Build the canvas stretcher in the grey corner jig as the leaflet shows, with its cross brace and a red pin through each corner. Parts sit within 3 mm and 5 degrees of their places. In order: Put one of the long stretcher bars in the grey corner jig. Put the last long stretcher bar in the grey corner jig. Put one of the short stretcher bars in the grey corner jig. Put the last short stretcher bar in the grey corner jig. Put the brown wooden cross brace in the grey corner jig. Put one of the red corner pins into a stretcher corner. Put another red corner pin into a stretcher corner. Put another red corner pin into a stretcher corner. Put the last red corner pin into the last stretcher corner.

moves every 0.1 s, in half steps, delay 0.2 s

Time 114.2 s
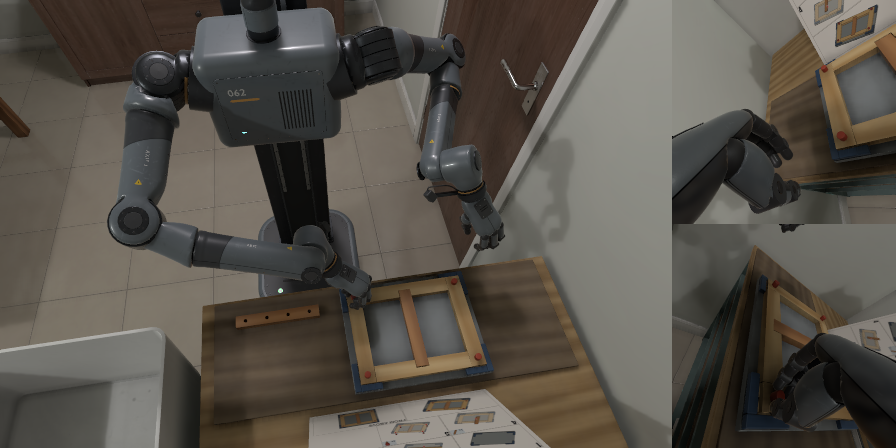C559 R497751352497599490595500468011t516531624i525560625m506557626r487553621e394670357 L571730378509599512445495584027t516475624i525432625m506431624r485431621e560679484

R500478500t500487500i501514500m500513499r498520500
R500480500t500484500i502516500m500515500r498520500
R498486501t500483500i502517500m500517500r499513500
R493484509t500485500i501514500m500517500r499514500e488498502
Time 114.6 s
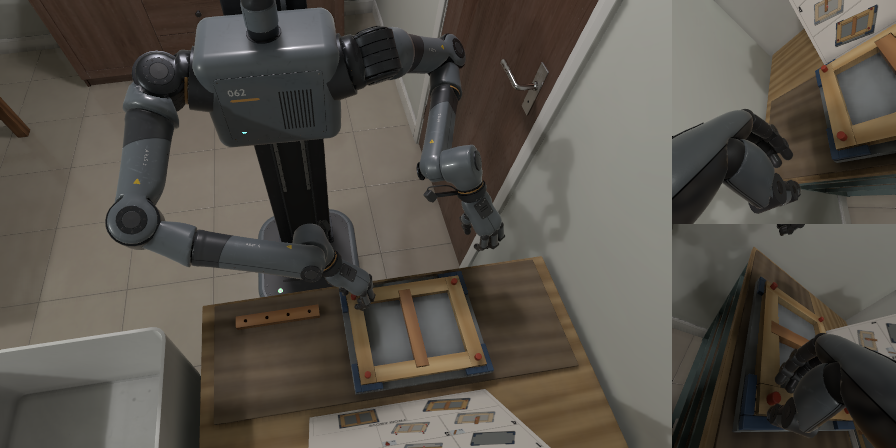C559 R497748352497599490595500468035t516520624i526573625m506571625r485572621e393668357 L571730378509599512445495584027t516475624i525432625m506431624r485431621e560679484

R481476519t500492500r499511500
R466460535
R456444549
R452438555
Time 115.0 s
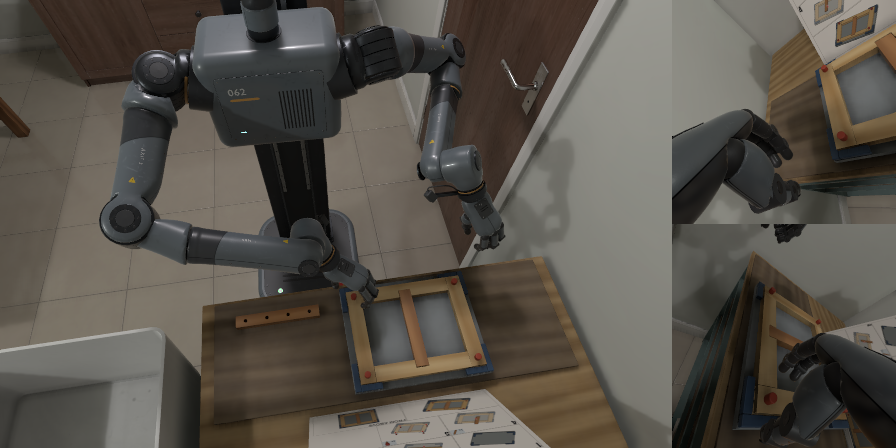C559 R495744355497599490595500468069t516504624i527589625m506589625r484588621e388666357 L571730378509599512445495583027t516475624i525432625m506431624r485431621e560678484

R454442550
R465456538
R479474524
R491488510
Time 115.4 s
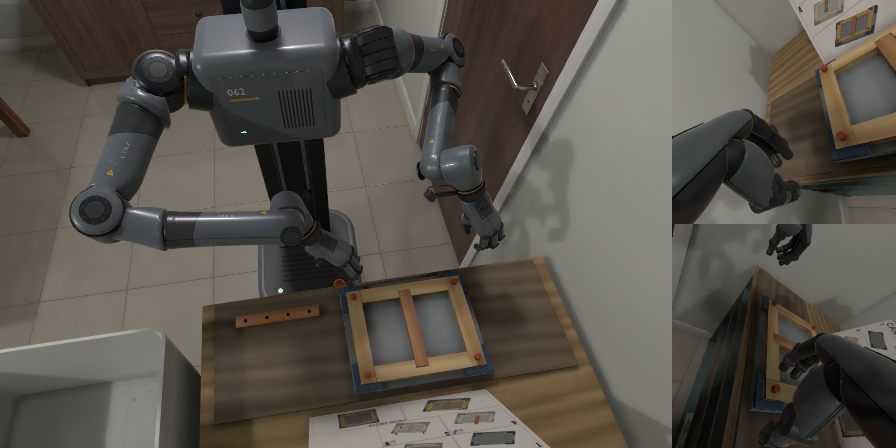C559 R485731366497599490595499468069t516504624i527589625m506590625r484590621e379660358 L571730378509599512445495584027t516475624i525432625m506431624r485431621e560678484

R497496503
hold
hold
hold
